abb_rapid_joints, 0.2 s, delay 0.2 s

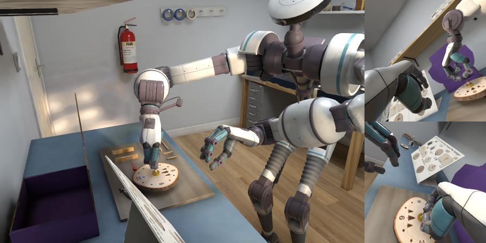R joints 102 47 -70 101 71 -61 11, 794 -126 80, 1 0 -100, 75 66 1, 0, tips 24 44 134, 27 71 136, 9 56 78. L joints -52 143 54 132 -20 -91 117, 702 37 126, 81 -10 -58, -57 8 -82, 31, tips 21 -32 153, 30 -83 155, 6 -84 154. Torso joints 386. Base. Camera 1281 524 551, -64 -67 -37, -72 70 -2
T_ROB_R: MoveAbsJ [102.1,47.0,-70.2,101.3,71.3,-61.4,11.4], vmax, fine, tool0;
T_ROB_R: g_MoveTo 0.0;
T_ROB_R: Set_thumb [24.2,43.9,133.6];
T_ROB_R: Set_index [27.0,70.6,136.2];
T_ROB_R: Set_middle [8.8,56.1,78.4];
T_ROB_L: MoveAbsJ [-52.4,142.8,53.5,132.4,-20.3,-91.4,116.5], vmax, fine, tool0;
T_ROB_L: g_MoveTo 30.7;
T_ROB_L: Set_thumb [21.1,-32.3,153.5];
T_ROB_L: Set_index [29.8,-83.0,154.6];
T_ROB_L: Set_middle [5.9,-83.7,154.1];
Set_torso [386.2];
Set_base [0.0,0.0,0.0];

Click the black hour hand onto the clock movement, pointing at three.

T_ROB_R: MoveAbsJ [102.5,47.2,-71.3,101.2,71.8,-60.5,10.9], vmax, fine, tool0;
T_ROB_R: Set_thumb [25.2,51.4,130.2];
T_ROB_R: Set_index [28.1,63.5,132.6];
T_ROB_R: Set_middle [8.8,56.2,78.3];
T_ROB_L: g_MoveTo 30.9;
T_ROB_L: Set_thumb [20.9,-32.3,153.5];
T_ROB_L: Set_index [29.8,-83.4,154.1];
T_ROB_L: Set_middle [5.9,-83.8,154.7];
Set_base [0.0,-0.1,0.0];
